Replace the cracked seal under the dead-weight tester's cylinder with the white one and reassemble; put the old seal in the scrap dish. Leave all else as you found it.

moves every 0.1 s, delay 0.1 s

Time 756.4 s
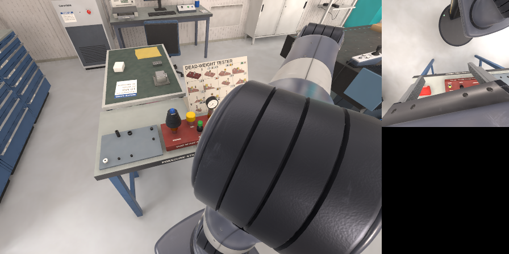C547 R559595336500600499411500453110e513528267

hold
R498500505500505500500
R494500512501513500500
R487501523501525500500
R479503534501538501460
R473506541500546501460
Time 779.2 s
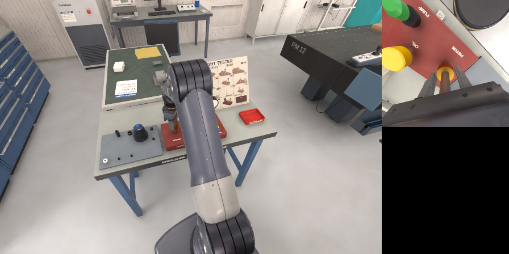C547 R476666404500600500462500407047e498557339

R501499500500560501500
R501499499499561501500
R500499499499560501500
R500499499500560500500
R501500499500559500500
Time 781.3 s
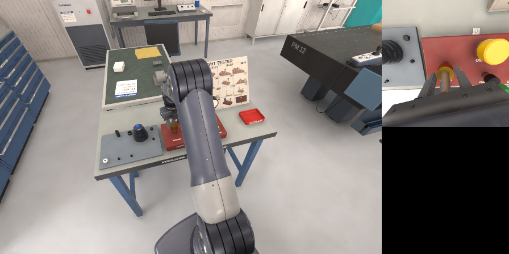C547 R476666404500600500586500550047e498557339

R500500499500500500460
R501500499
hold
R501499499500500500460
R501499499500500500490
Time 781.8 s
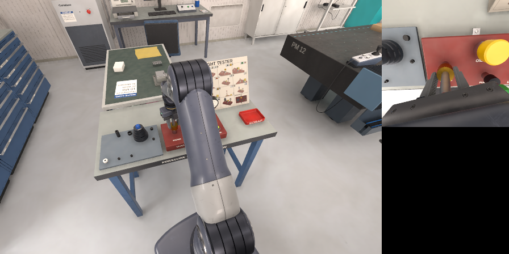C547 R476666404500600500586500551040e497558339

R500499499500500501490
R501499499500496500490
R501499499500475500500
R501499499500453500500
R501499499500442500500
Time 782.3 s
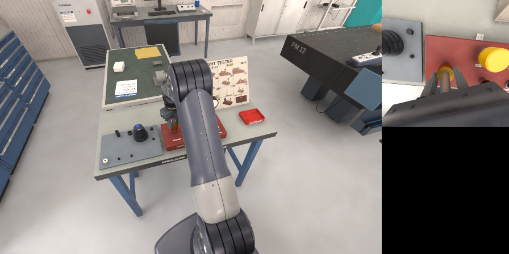C547 R476666404500600500571500571039e498557339

R501499499501440500500
R501499499501440499500
R501499499501440499500
R501499499501440499500
R501499499501439500500
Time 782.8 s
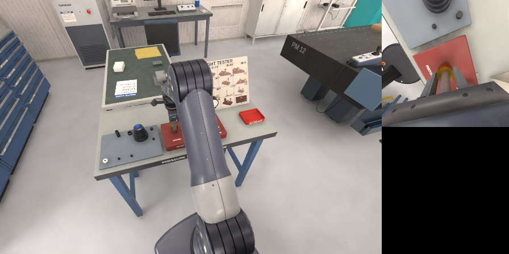C547 R476666404500600499468501595039e498558339

R501499499501440500500
R501499499501440500500
R500499499501440500500
R500499499501440500500
R500499499501440500500
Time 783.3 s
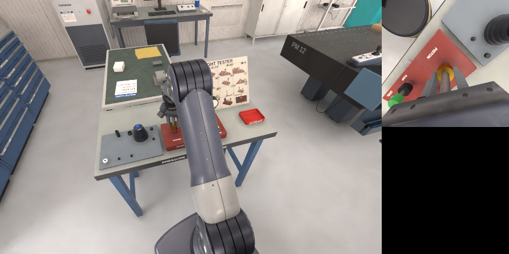C547 R476666404500600499401500512039e497558339

R501499499501441500500
R501500499500441500500
R501500499500440500500
R500500499501439500500
R500500499501440500500
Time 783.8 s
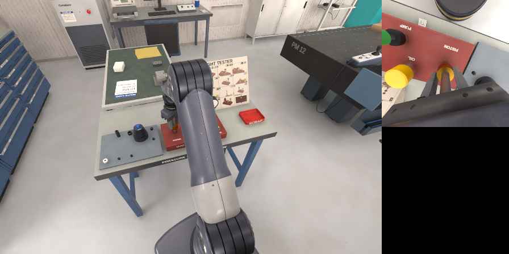C547 R476666404500600500446500416039e498557339

R500500499501440499500
R500500499501440499500
R500500499501440499500
R500500499501440500500
R500500499501440500500
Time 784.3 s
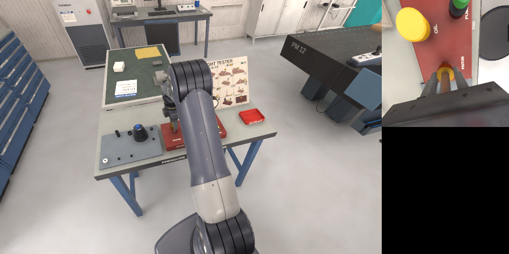C547 R476665404500600499553499415039e497558339

R500500499501441500500
R500500499501440500500
R500500499501443501500
R500500499501464501500
hold
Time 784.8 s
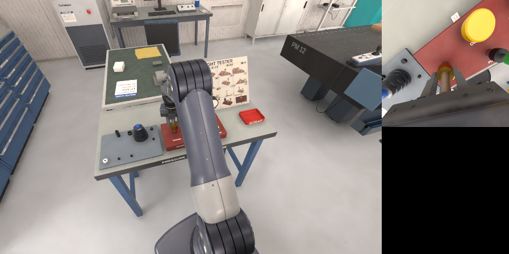C547 R476665404501600500600499504039e497558339

hold
hold
R500500499500500501510
R500500499500500501508
hold
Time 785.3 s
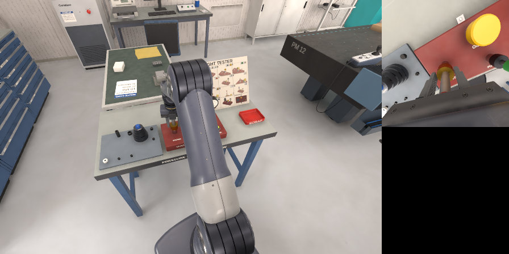C547 R476666404500600500600500509048e497557339

hold
R501499500500513500500
R501499499500535500500
R501499499500550501500
R501499499500555501500
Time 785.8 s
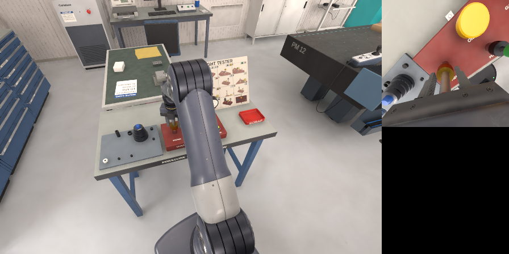C547 R476666404500600500597500475047e498557339

R501499500499556500500
R500499500499556500500
R500500499500556501500
R501500499500556501500
R501499499499556500500
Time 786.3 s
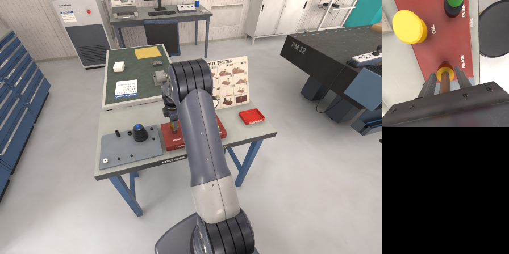C547 R476666404500600500527500404047e498557339

R500499499499556500500
R500499499500556500500
R501499499500556501500
R501499499500556501500
R501499500500556500500
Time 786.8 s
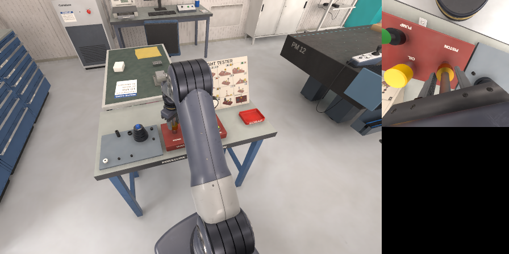C547 R476666404500600500430500428047e498557339

R500499500500556500500
R500500499499556501500
R501500499499544501500
R501499499500521500500
hold
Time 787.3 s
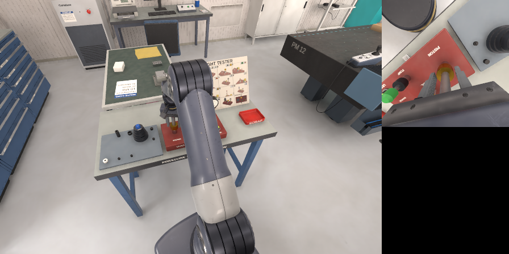C547 R476666404500600500401500511047e498558339

hold
hold
R501499499500500500460
R501499499500500500460
R501499500500500500460
R500499500500500500490
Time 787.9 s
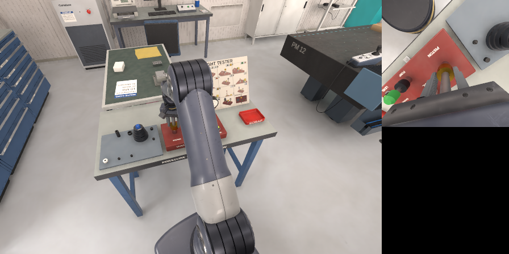C547 R476666404500600500401500512039e498557339

R500499500500500501490
R500498500500500501490
R501497500501488500500
R501497500501465500500
R501497500501449500500
R500497500501445500500
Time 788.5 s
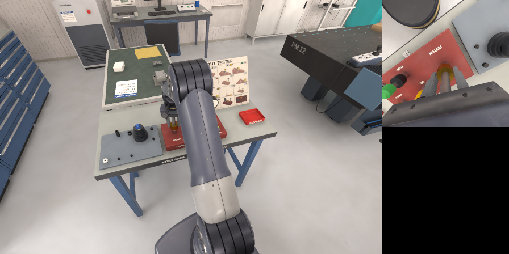C547 R476666404500600500401500489039e498557339

R500497500501444500500
R500497500501443500500
R500497499501444500500
R500497499501444500500
R500497499501444500500
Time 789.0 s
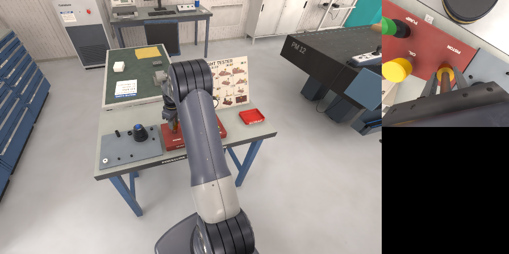C547 R476665404500600499459499409039e498558339

R501498499501444500500
R501500499501444500500
R501500499501445500500
R500499499501444499500
R500498499501444499500
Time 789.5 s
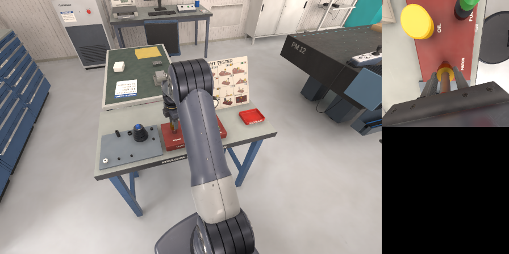C547 R476665404500600500559500419039e498557339

R500499499500456500500
R501499499500479500500
hold
hold
R500499499500500500510
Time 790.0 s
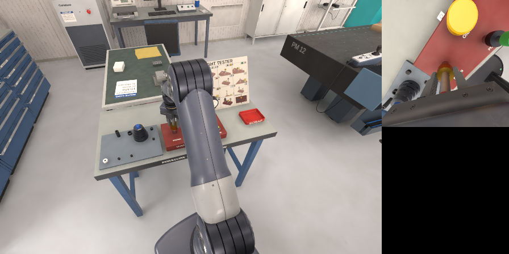C547 R476665404500600500595500467039e498557339

R500499499500500500506
hold
R501499499
R501498499
R501493499
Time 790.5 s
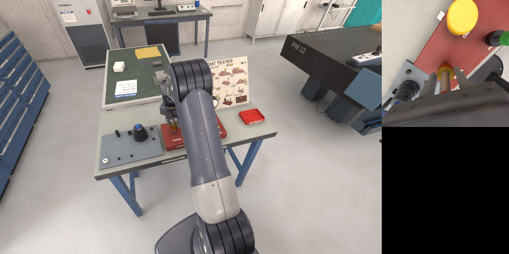C547 R476665404500600500595500467045e498557339

R501488499
R502485500
R502486499
R501491499
hold
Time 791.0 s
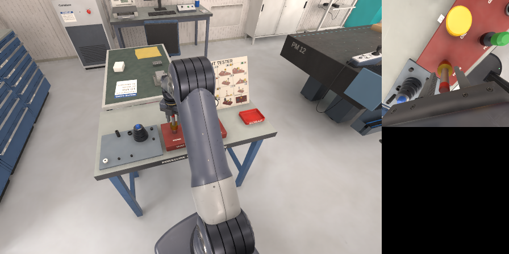C547 R477659404500600500594500467045e498555337

hold
R501499499500500500460
R501499499500500500460
R501499499500500500460
R500499499500500500466
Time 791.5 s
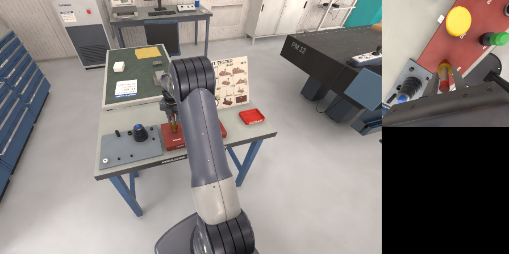C547 R477659404500600500595500467029e498555336

hold
R501500499
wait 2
R501495499
R501491499500496500500
R501491499500478500500
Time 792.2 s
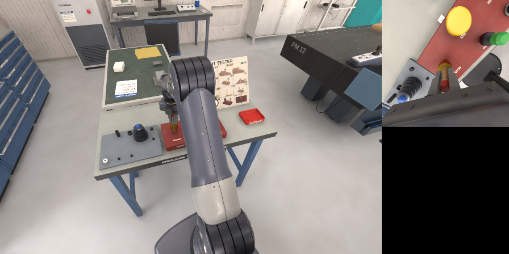C547 R476658404500600500595500467017e499554336

R501495499500462500500
R500492500501471500500
R500488500
R501485499500498500500
R501485499
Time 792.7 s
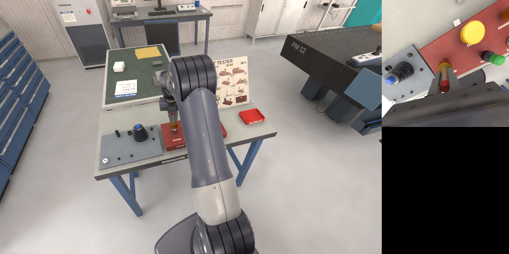C547 R476654404500600500600500507017e499553334

R500489500
hold
R501499499
hold
hold
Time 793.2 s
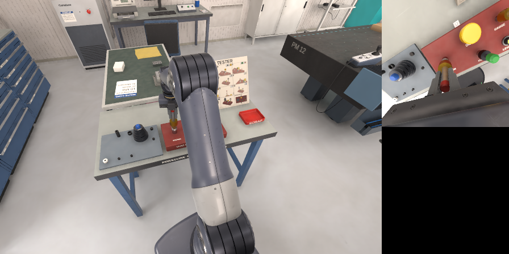C547 R476651404500600500600500507017e499552333

hold
R496496496500501500500
R489494491500502500500
R478499483500503501500
R468507476500503501500
R463515473500504500500
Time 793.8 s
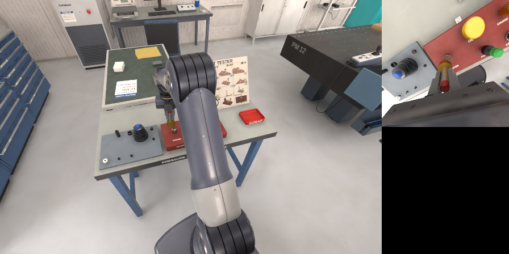C547 R471650401500600500600500504017e497550331

R463520473500504500500
R466526474500505500500
R470531477500506500500
R477535483500507501500
R485536488500508501500
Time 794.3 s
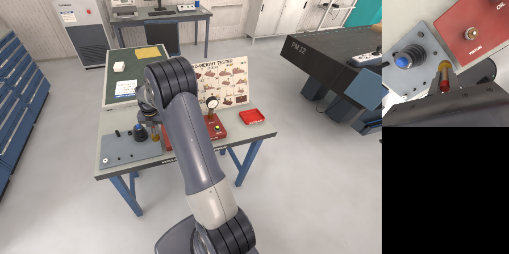C547 R453663387501600500600499495017e486553329

R494528494
R499518498500502500500
R501511499
R501509499
R501505500
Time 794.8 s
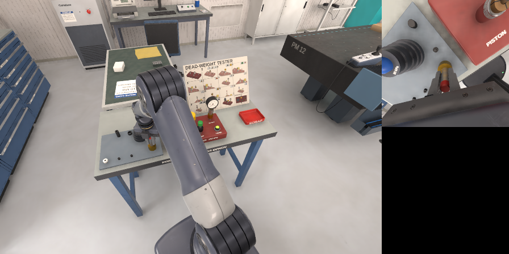C547 R448677384500600500599500488017e481559333

hold
hold
R501501500500500500523
hold
hold
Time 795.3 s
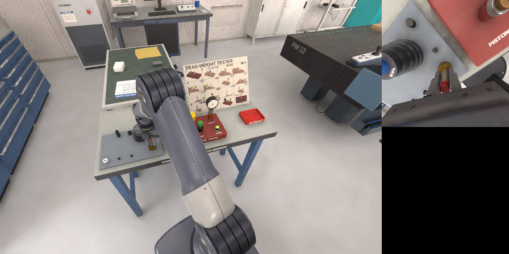C547 R448679384500600500599500487025e481560334

R501499499
hold
hold
R501494499
R501486499
R502472500
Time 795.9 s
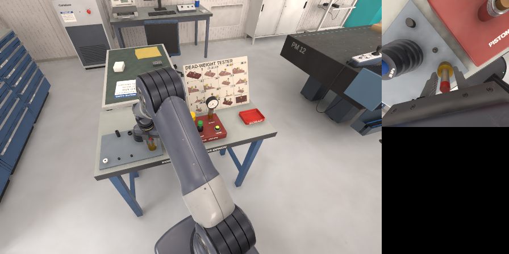C547 R448678384500600500599500488040e481560333

R503456501500501500500
R509449505500503500500
R519453512500505500500
R529467520500507500500
R538485527500509500500
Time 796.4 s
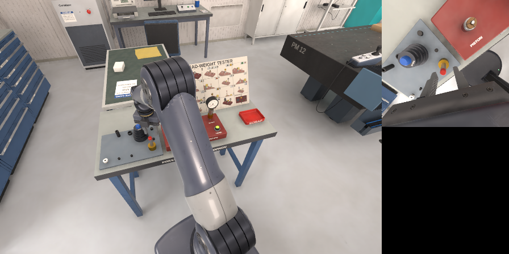C547 R452657387500600500599500483040e488550327

R543504529500511500500
R543518529500511500500
R536525525500509500500
R525526517500506500500
R514523509501504500500
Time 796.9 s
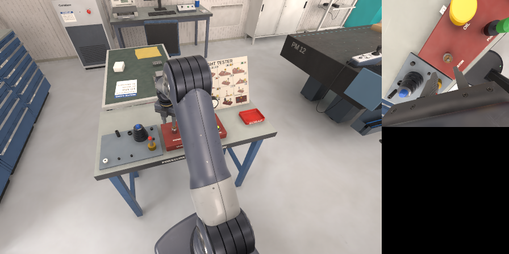C547 R473660402500600499594500466040e497554335

R506518503
R502511500
R500504499
hold
hold
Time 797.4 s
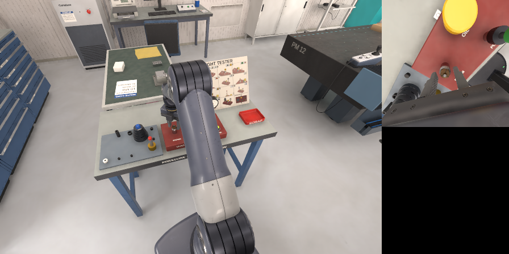C547 R476668404500600500593500462040e497559340

hold
R501499499500500500460
hold
hold
hold
hold
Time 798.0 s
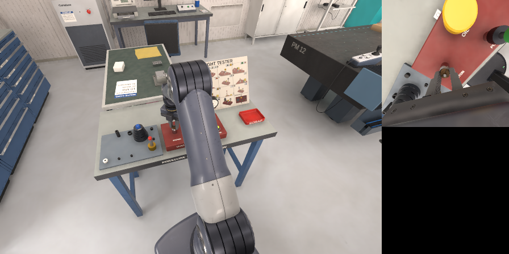C547 R476668404500600500593500462021e497559340

hold
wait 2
R501493499
R501485499
R501476499
R503470500501499500500
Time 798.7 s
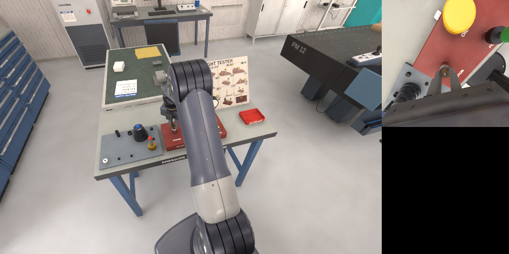C547 R476666404500600500593500462021e498558339

R510462503
R519460505502501501500
R530461508502503501500
R539466511502504500500
R544472513503505500500
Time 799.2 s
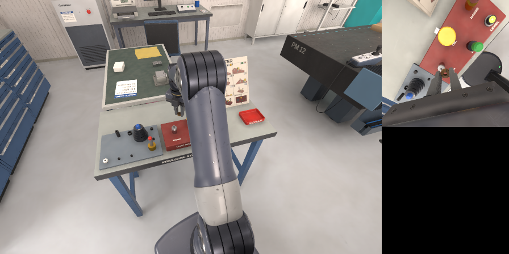C547 R486646407499600503592502461021e504550332

R547476514503506500500
R549482514502507500500
R551485515503507500500
R551488515503507500500
R551490515503506499500
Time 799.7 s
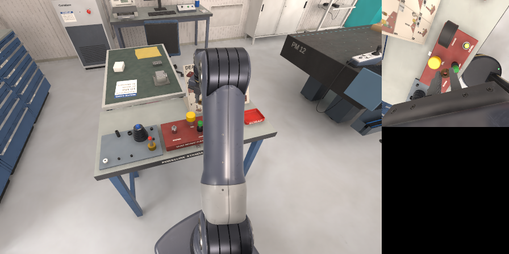C547 R512635415499600508587505450021e515547331

R552494515503506499500
R553497515503506499500
R553500515503506499500
R552503515503506498500
R552506515503505498500
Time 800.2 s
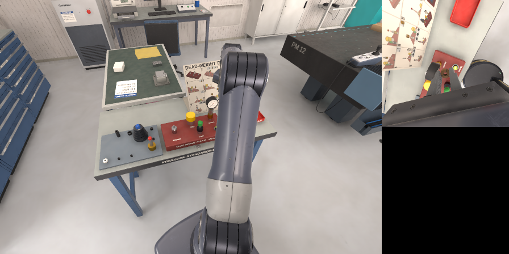C547 R540633424501599513580507441021e526551335

R550509515502505499500
R551513515502505499500
R549517514503504498500
R547521513503503498500
R544525513503502498500
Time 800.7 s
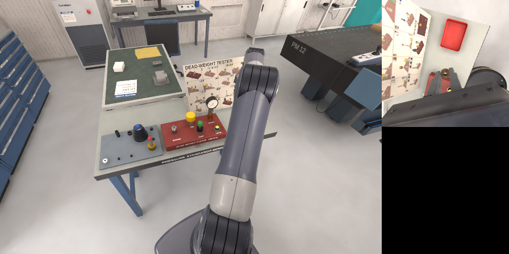C547 R567641433505598517575507434021e539562343

R541530512503502498500
R537535510503502498500
R532540509503501497500
R526544507
R518546505502498498500
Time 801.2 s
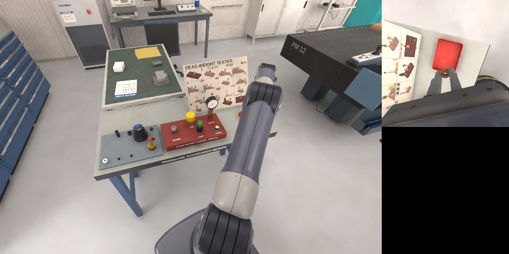C547 R587660439509597521574508433021e550580350

R512546504503498498500
R506535502502498498500
R502521500
R500509499501499499500
hold
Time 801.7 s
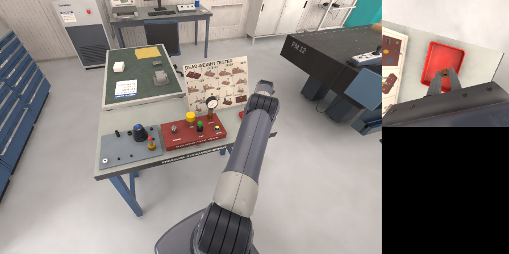C547 R592679440511597524576507435021e554593354

hold
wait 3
R499499499
R498499499
hold
hold
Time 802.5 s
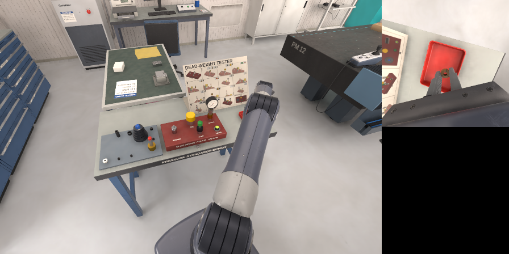C547 R592679440511596524576508436021e554592354

hold
R496502500
R493506501
R494512501
R498517500
R500515499
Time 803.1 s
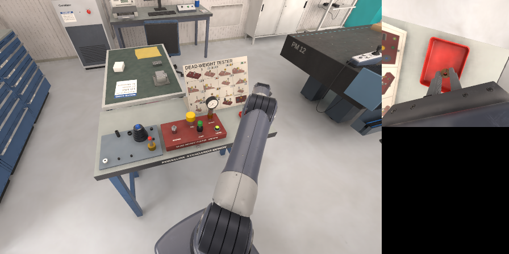C547 R590683441511596524576507436021e553594355

R500509499
R500504499
hold
hold
R499498499500500500510
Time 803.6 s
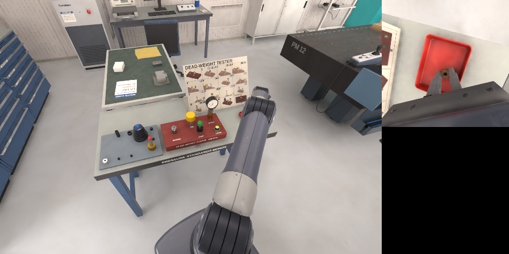C547 R590688441511596524576508436021e553597355

hold
hold
R500499499
R500498499
R500490499
R499479499
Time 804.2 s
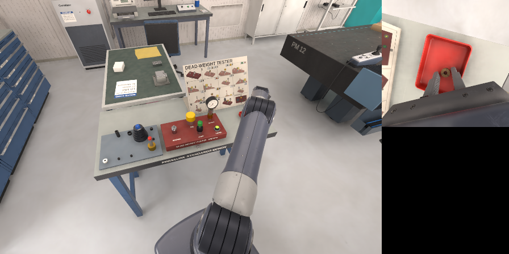C547 R590687441511596524576507436031e553597355

R498462498500501501500
R494447496499501501509
R484439493499500501500
R471440488499499501500
R460447483498498502500
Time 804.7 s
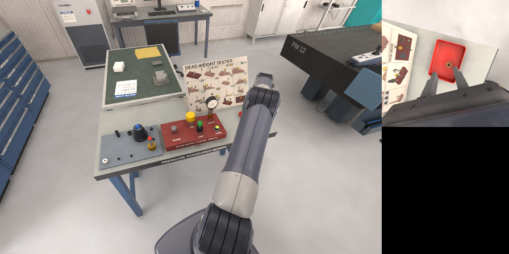C547 R587666440510597523576508435040e550583351

R451453480498497502500
R445462478498495502500
R442467476498494501500
R440473476498494501500
R437476475497493501500
